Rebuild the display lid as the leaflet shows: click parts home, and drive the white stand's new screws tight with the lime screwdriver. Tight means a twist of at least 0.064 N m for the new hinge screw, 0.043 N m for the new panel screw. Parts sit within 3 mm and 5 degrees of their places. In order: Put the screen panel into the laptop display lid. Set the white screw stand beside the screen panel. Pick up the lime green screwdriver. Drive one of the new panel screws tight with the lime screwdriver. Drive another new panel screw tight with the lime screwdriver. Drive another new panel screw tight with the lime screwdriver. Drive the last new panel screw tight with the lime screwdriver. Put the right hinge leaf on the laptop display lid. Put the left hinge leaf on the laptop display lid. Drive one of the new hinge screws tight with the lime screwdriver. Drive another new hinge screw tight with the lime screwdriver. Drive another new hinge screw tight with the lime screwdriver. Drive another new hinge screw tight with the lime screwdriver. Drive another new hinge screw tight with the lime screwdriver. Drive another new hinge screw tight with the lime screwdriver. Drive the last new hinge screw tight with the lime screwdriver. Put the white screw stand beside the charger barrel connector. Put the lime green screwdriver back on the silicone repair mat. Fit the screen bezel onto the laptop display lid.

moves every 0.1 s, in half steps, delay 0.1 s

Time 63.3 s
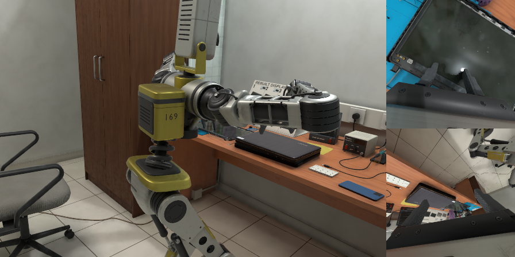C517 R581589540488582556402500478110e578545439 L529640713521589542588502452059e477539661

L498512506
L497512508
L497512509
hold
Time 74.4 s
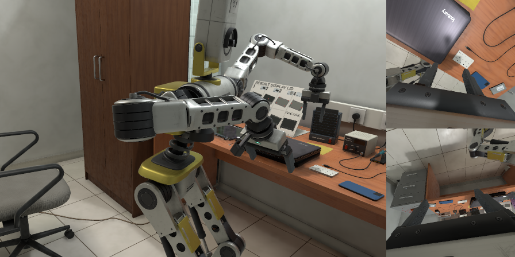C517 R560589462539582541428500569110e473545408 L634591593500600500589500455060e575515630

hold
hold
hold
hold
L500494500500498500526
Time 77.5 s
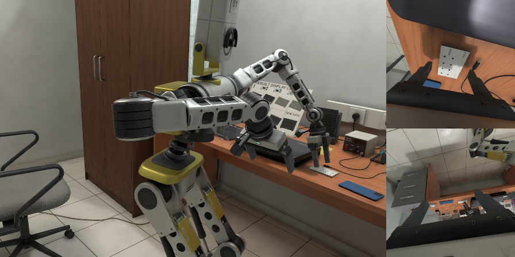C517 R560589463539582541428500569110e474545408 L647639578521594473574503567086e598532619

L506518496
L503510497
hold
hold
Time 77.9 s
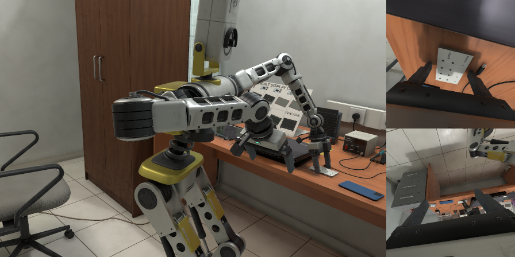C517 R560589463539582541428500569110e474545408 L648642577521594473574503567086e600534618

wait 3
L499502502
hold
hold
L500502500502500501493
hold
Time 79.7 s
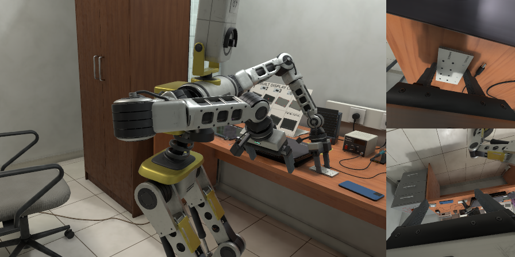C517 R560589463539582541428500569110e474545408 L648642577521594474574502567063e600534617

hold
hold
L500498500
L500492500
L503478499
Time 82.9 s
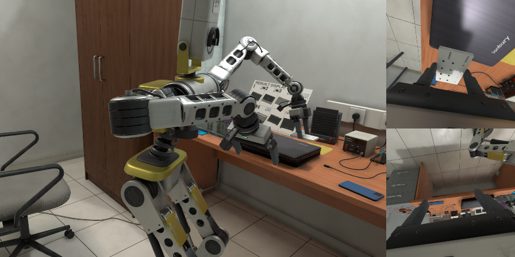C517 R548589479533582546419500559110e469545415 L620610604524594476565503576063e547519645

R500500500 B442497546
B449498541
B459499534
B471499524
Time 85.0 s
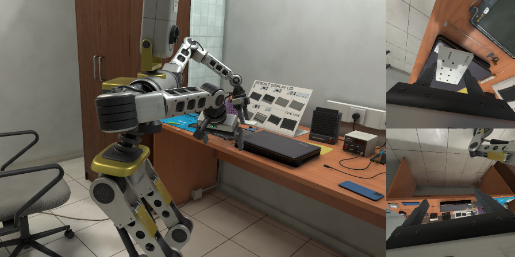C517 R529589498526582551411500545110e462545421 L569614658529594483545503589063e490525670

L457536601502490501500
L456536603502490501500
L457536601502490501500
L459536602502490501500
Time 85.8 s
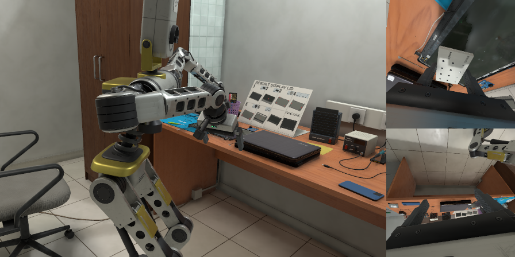C517 R529589498526582551411500545110e462545421 L550630702530595488531502595063e483540676

L472538566502494501500
L483530541
L491520518500498500500
L498510506
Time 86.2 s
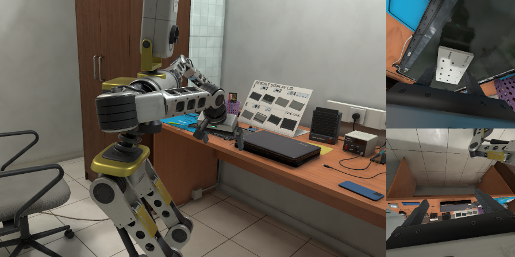C517 R529589498526582551411500545110e462545421 L545637714530595490528501596063e485547677

hold
L500500500
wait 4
L502498501
hold
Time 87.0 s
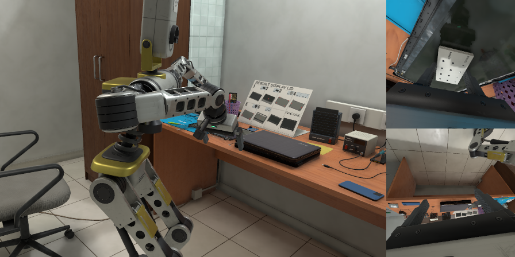C517 R529589498526582551411500545110e462545421 L545638715530595490527501596063e485547677

hold
hold
L501502498
L501504498
L500508500
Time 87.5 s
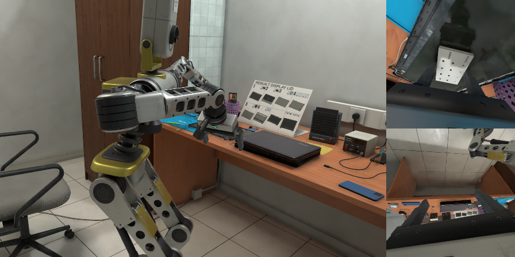C517 R529589498526582551411500545110e462545421 L545639715530595490527501596063e486548677

L499508502
L500508500
L500506500
L500508500
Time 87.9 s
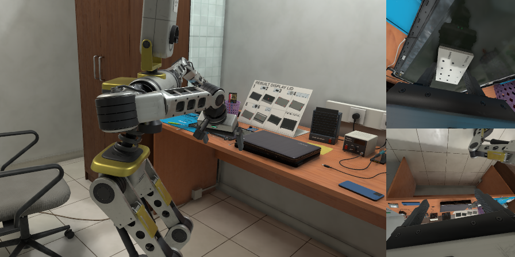C517 R529589498526582551411500545110e462545421 L545640715531595490527501596063e486549677

L500512500
L500500500
hold
hold
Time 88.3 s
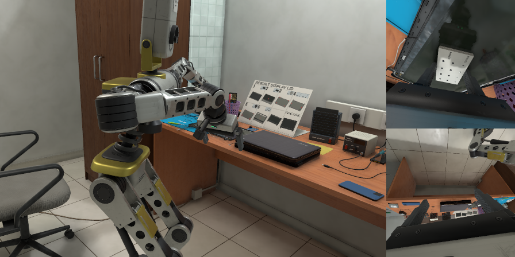C517 R529589498526582551411500545110e462545421 L545640715531595490527501596063e486549677

hold
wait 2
L501502498500500500522
hold
hold
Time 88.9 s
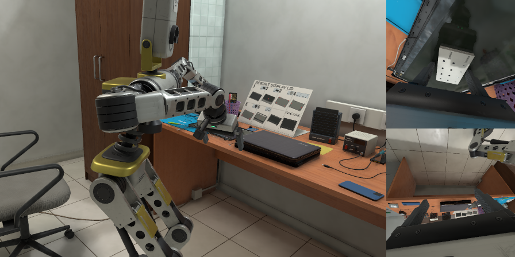C517 R529589498526582551411500545110e462545421 L545640715530595490527501596085e486548677

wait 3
L497494501
L495486502
L490466503
L486450503
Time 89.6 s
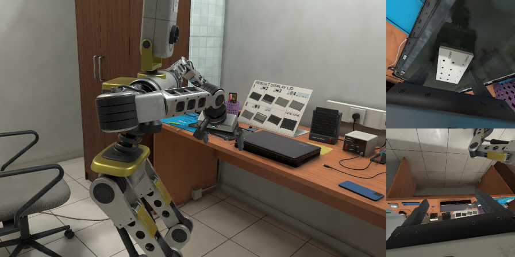C517 R529589498526582551411500545110e462545421 L544638715530595490527501596085e485546677

L485450505
L488462504
L493480502
hold
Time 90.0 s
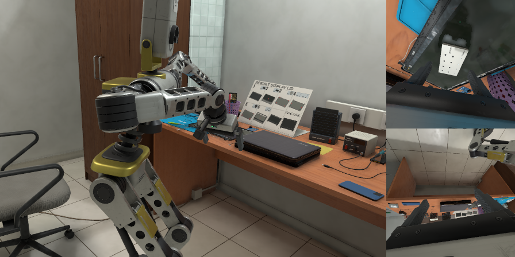C517 R529589498526582551411500545110e462545421 L542628716530595490527501596085e482540676

hold
hold
hold
L500486500
L500466500
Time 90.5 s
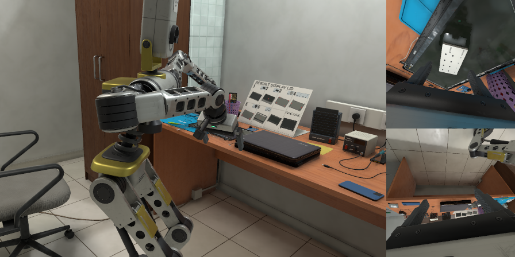C517 R529589498526582551411500545110e462545421 L541628716530595490527501596085e481539676

L500440500
L500424500
L499432502
L500454500
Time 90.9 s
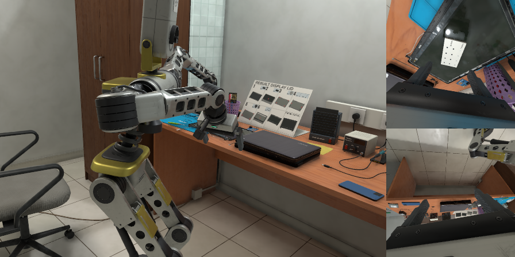C517 R529589498526582551411500545110e462545421 L541615716531595490527501596085e479532674

L500478500
L500492500
hold
hold
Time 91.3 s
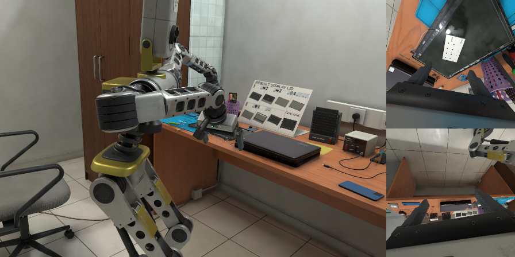C517 R529589498526582551411500545110e462545421 L541610716530595490527501596085e478530674

hold
hold
L500502500
hold
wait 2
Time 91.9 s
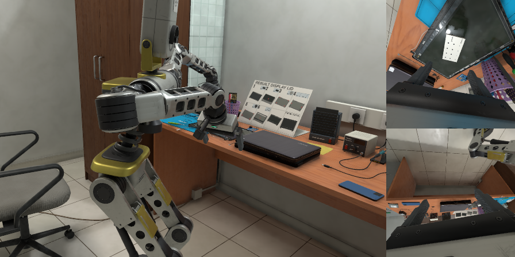C517 R529589498526582551411500545110e462545421 L541610716530595490527501596085e478531674

B500500501
B501500505
B503500511
B505500517
B506500522
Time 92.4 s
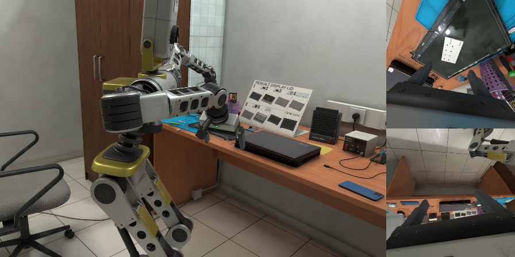C517 R531589500524582552409500542110e467545421 L538610718531595491525501597085e476531674

L497500501 B507500527
B509500533
B510501538
R502500501 B511501543
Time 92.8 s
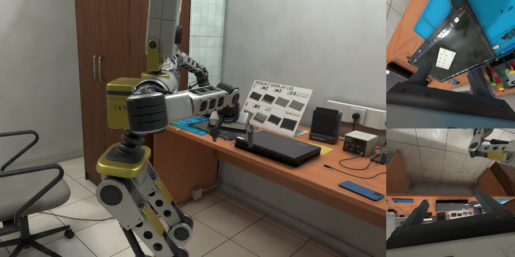C517 R540589507519582554406500533110e483545422 L524610725531595494515501599085e467531675

B513501548
L497500501 B514500553
B515500557
R499500502 B516501561
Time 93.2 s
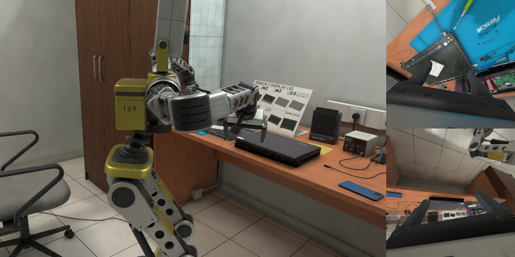C517 R551589521510582556402500518110e509545428 L502610734532595499499501600085e454531675

B517501565
L500502500 B518501569
B519501572
B520502575
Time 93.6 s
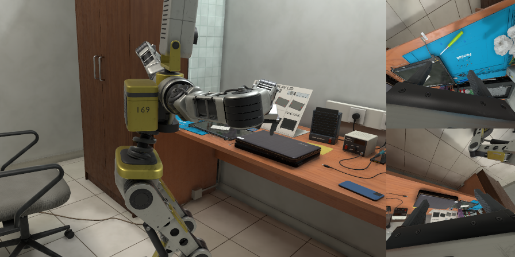C517 R563589541498582557400500498110e541545441 L471610739532595506479501598085e436531672

B521502577
B521502580
B521501582
L498500499 B522501584
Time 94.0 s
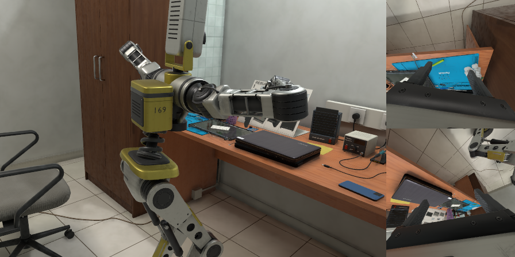C517 R571589567485582555404500474110e574545465 L435610737529595513456501590085e417531664

B523502585
B523502586
B522502586
B522502586
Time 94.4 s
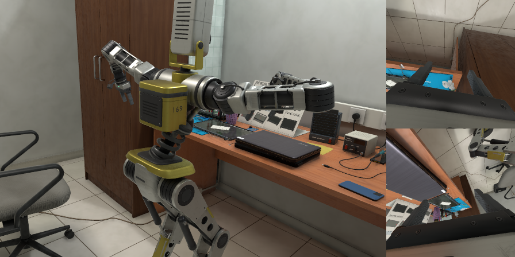C517 R573589597471582549414500450110e602545498 L397611726525595520435501576085e399530650

B523502586
B523501585
B522501584
B522502583
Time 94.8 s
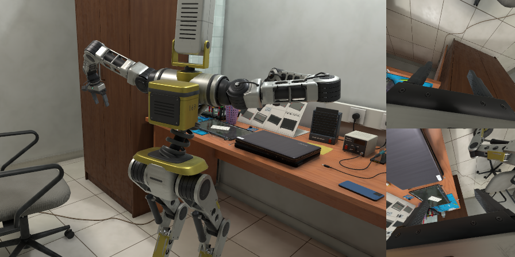C517 R568589625460582540429500429110e620545538 L365610705519595526417501556085e385530632

B521502581
B521502579
B520501577
B519501574
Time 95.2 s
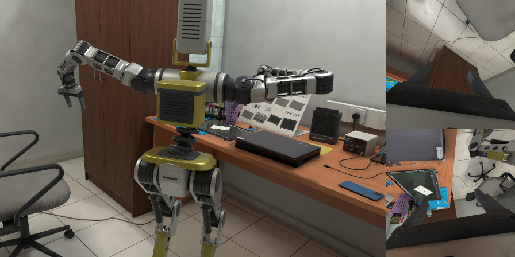C517 R556589650451582529448500414110e628545577 L339610679512595530406501535085e377530613

B519501571
B518501567
L499500502 B517501564
B516501560
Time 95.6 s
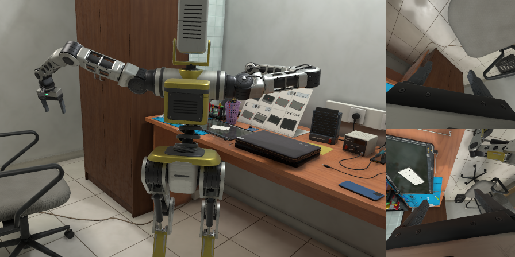C517 R541589668446582519467500406110e626545612 L323610652506595532401501515085e374531595

B515501555
B513501550
L502500501 B512501546
B511500542
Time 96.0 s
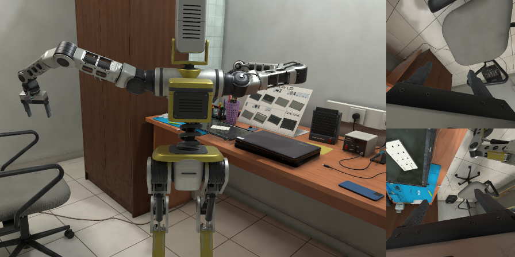C517 R527589679444582510482500402110e621545637 L315610630501595532400501499085e374531582

L499500502 B509500536
R502500501 B508500531
B507500525
B505500520
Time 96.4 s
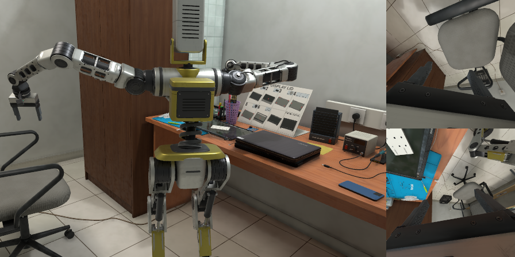C517 R519589686443582505492500400110e615545653 L312610616498595532401501490085e375531573

L501500503 B504500514
R503500499 L501500503 B502500509
hold
R501500498
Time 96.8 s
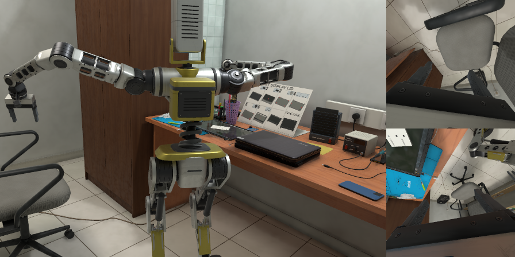C517 R516589687443582503494500400110e614545657 L311611612497595532401501487085e375531571

hold
hold
hold
R500498500500500500460
R499486502503498499460
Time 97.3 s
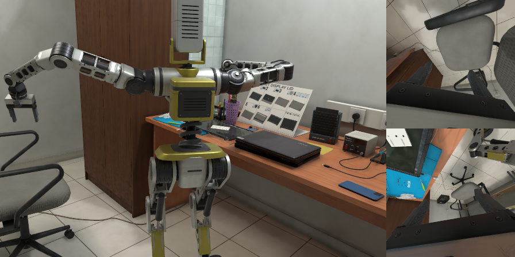C517 R516589687443582503494500400110e614545657 L311610612497595532401501487085e375531571

R495476507505490498460
R484486522518470492460
R469504538533448486465
R458528551544426480500
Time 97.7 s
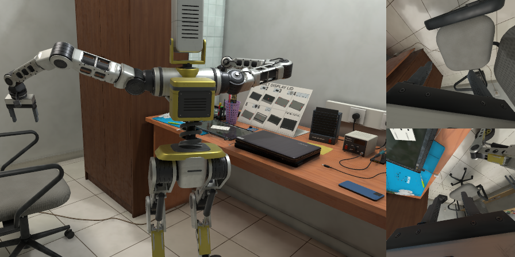C517 R514586690446584503510510401030e608539663 L311610612497595532401501487085e375531571

R455546558547412477500
R451556563547406477500e412474579
R451558563542404477500
R451558563540400476500
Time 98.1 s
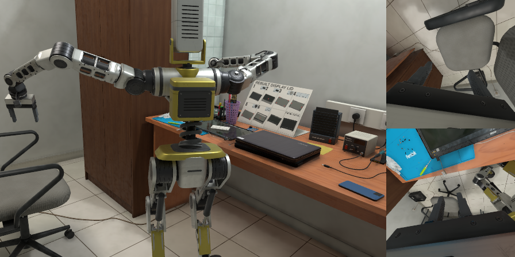C517 R504596703460592501570531436030e590534680 L311611612497595532401501487085e375531571

R453558564536398477500
R453558564532398477500
R453556564527396478500e398526546
R453556566523396478500e395530538
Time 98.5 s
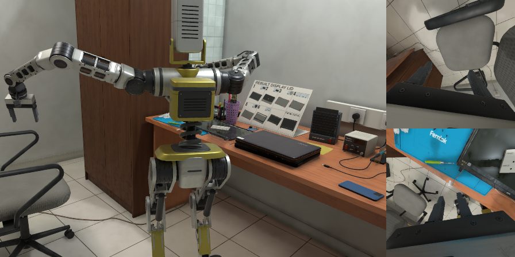C517 R493609716476597500597523511030e569539692 L311610612497595532401501487085e375531571

R453556564519396477500
R454556562515396478500
R457552559509402480500
R468538546505424485500
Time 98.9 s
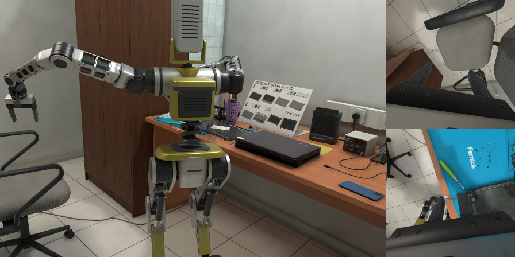C517 R483621730493600499562505578030e545549697 L311611612497595532401501487085e375530571

R480524531503450491500
R492510516502476494500
R498504506
hold
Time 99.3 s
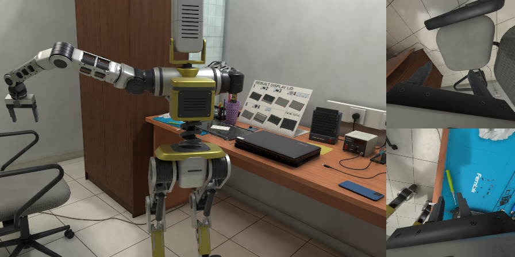C517 R479625735500600500535501594030e537553697 L311610612497595532401501487085e375530571

hold
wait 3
R499512502
R499528502
R499552502
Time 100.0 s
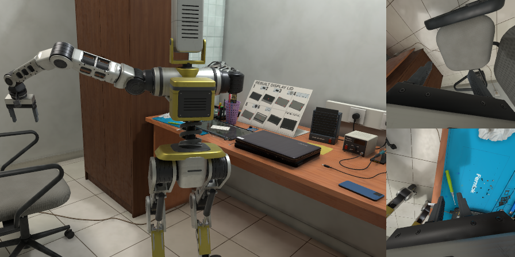C517 R479627735500600500535500594030e537554697 L311610612497595532401501487085e375530571

R499564502502500501500
R501560503
R501546503
R499530502
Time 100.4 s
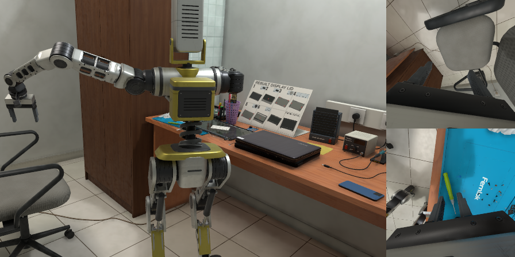C517 R479639736500600501535499594030e535561696 L311610612497595532401501487085e375530571

R498518499
hold
hold
hold
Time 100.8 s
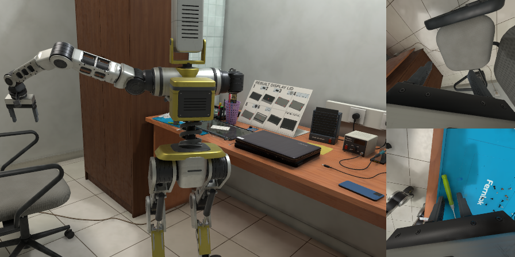C517 R479642736500600501535499594030e534563696 L311610612497595532401501487085e375530571

R500500500499500502470
hold
hold
hold
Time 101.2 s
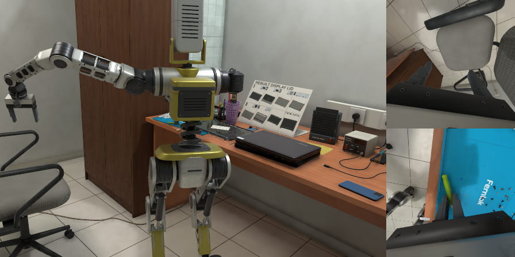C517 R479642736499600501535500594010e534563696 L311610612497595532401501487085e375530571

hold
hold
R500494500 L504486501500502500493
R500486500 L511470506500506500500
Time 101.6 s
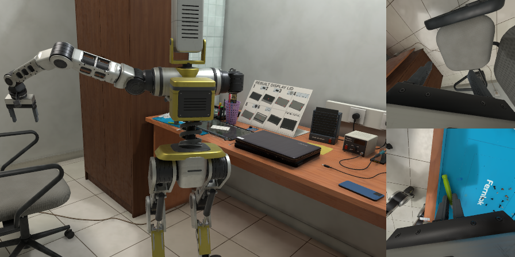C517 R479642736499600500535500594010e534563696 L311610612497595532401501487085e375530571

R501472498 L536460517499520502493
R499462496499498502500 L563458531499536502500
R498458487498494506500 L590466545501552503493
R498462476498490512500 L608478554501562503500
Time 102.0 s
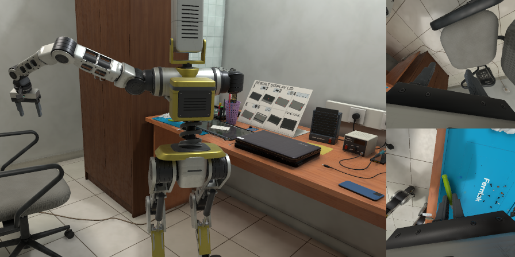C517 R478636735498600500534501594010e538558697 L321602617502595532400500506064e380522568

R497466467496488516500 L616486557503566503493
R496468464496486518500 L617486558506566502500
R495470462496486518500 L616486557508566503493
R495470460498486518500e545482499 L615484559510566502500
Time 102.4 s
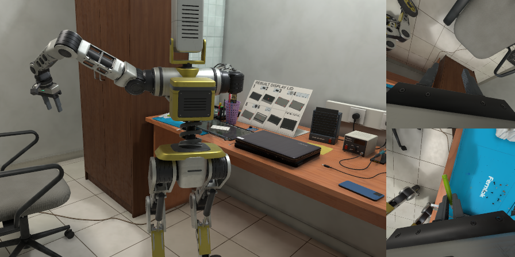C517 R478629728486599497525506597010e548554698 L346599629515594530415496553050e384519564

R495468460498486518500 L617484559513566500493
R495468462498486518500 L617484558513566500500e493510502
R495468462499486519500 L616484557515566501493e487514508
R495470462499486519500 L616486557517564500500e476526513
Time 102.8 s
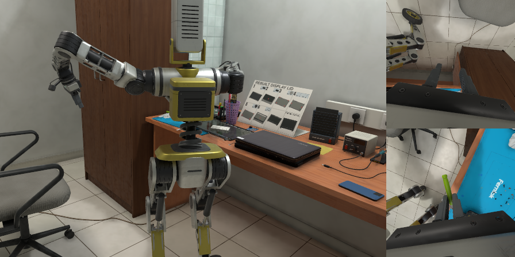C517 R477622720473596494513510599010e558551697 L371595642527592528451489586036e383521565

R495470462499486519500 L617484559522562499494e469536521
R495468462499486519500 L615484559524562498500
R497468461499486519500 L616484557524562498500
R497470463499488519500 L610486555524560498500
